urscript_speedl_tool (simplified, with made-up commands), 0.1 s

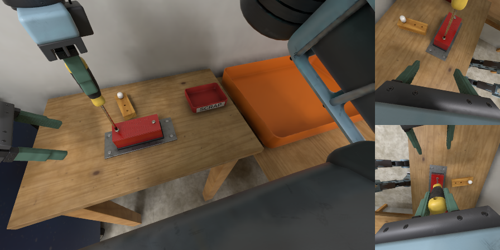R -190 182 233, -4 100 -2, -59 0 81, 31. L -293 292 175, 48 82 30, 53 -1 -85, 85. Base. Camera 400, 0 81 59, 100 0 0

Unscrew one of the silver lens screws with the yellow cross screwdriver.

right: speedl(in_tool([-0.001, 0.001, 0.000, 0.11, 0.06, -2.04]), a=5)
right: rq_move(255)
left: speedl(in_tool([0.000, 0.000, 0.000, 0.00, 0.00, 0.00]), a=5)
left: rq_move(58)
set_base([0.000, 0.000, 0.00])
